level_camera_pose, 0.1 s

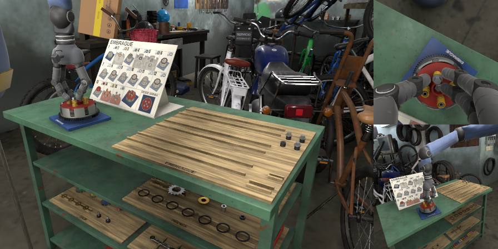R -407 290 1019, 0 100 1, -98 0 21, 18, tips 0 -21 177, 15 20 179, -15 19 178. Base. Camera 403, 0 37 93, 100 0 0
R398573505500600501402500521018t500500500i500500500m500500500 B500500500

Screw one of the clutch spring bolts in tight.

R398572505500600500403500478018
